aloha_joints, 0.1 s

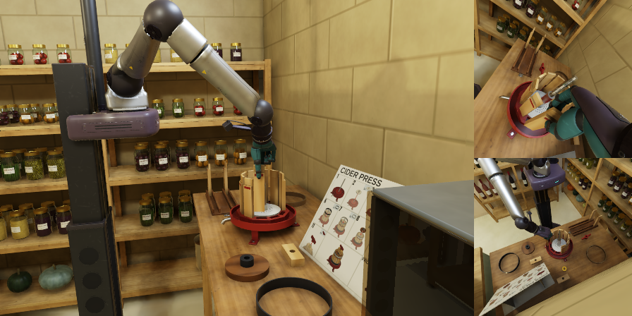R joints 65 69 44 93 -10 42 -102, 475 -151 237, 0 0 -100, 33 94 0, 11, tips 15 32 124, 23 58 125, 6 58 125, -10 40 63, -22 39 57. Torso joints 962. Base. Camera 199 -1204 515, 19 96 -20, 98 -20 -3
[1.135, 1.196, 0.771, 1.621, -0.166, 0.727, -1.788, 0.12, 0.015, 0.032, 0.124, 0.023, 0.058, 0.125, 0.006, 0.058, 0.125, -0.010, 0.040, 0.063, -0.022, 0.039, 0.057, 0.962, 0.000, 0.000, 0.000]

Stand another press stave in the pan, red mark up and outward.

[1.090, 1.239, 0.765, 1.597, -0.172, 0.700, -1.787, 0.00, 0.015, 0.035, 0.124, 0.023, 0.057, 0.125, 0.006, 0.057, 0.124, -0.010, 0.040, 0.063, -0.021, 0.040, 0.057, 0.962, 0.000, 0.000, 0.000]
